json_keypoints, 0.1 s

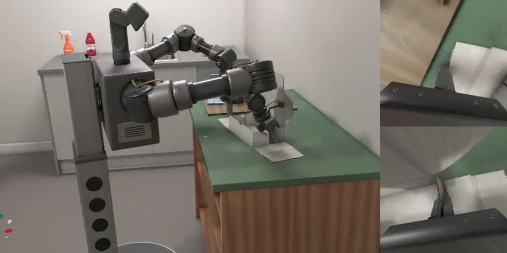R 620 -141 21, 49 1 -87, 1 -100 0, 3. L 580 244 13, 0 -1 -100, 2 -100 1, 0. Base. Camera -154 -1461 652, 28 89 -35, 95 -31 -4
{"right": {"points": [561.0, -141.2, 125.8, 620.2, -129.2, 21.5, 620.4, -151.9, 21.5]}, "left": {"points": [580.0, 244.2, 133.0, 580.6, 233.6, 13.1, 580.2, 253.6, 13.0]}, "base": [0.0, 0.0, 0.000]}

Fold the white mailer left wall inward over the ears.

{"right": {"points": [568.5, -143.5, 107.8, 628.4, -130.5, 3.9, 628.7, -155.4, 3.9]}, "left": {"points": [586.5, 239.4, 136.9, 586.8, 228.8, 16.9, 586.3, 249.2, 16.9]}}
